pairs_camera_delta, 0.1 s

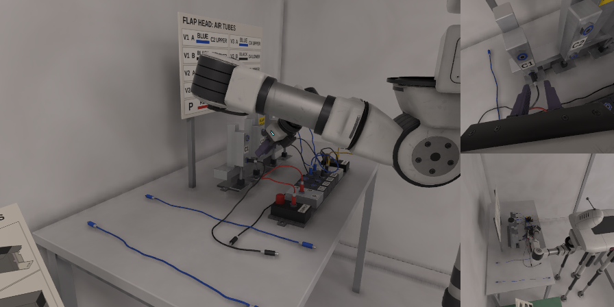R 103 -7 1014, -50 58 64, 67 -21 71, 28. Base. Camera 1300, 1 -96 -28

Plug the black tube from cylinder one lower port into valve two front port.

position x=+10 y=-5 z=-15 rotation rx=-0.1 ry=+9.1 rz=+2.7 | base forward=+0 left=+0 turn_left=+0.0
